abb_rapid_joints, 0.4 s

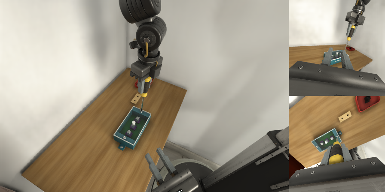R joints 67 49 -108 117 -63 -30 23, 352 -315 934, 0 0 -100, -76 -65 0, 29. L joints 5 14 -55 72 -17 29 5, 355 -72 896, 34 -94 0, -94 -34 0, 28. Torso joints 946. Camera 450 83 1326, -17 -66 -73, -98 15 10
T_ROB_R: MoveAbsJ [66.8,49.3,-108.4,117.2,-63.3,-29.7,22.6], vmax, fine, tool0;
T_ROB_R: g_MoveTo 29.0;
T_ROB_L: MoveAbsJ [5.4,14.2,-54.8,72.1,-16.6,28.7,4.8], vmax, fine, tool0;
T_ROB_L: g_MoveTo 27.8;
Set_torso [945.7];

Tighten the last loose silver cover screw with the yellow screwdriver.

T_ROB_R: MoveAbsJ [64.3,50.1,-104.7,117.6,-65.3,-30.3,77.2], vmax, fine, tool0;
T_ROB_R: g_MoveTo 0.1;
T_ROB_L: MoveAbsJ [5.3,14.3,-54.8,72.6,-16.6,28.3,4.9], vmax, fine, tool0;
Set_torso [944.1];
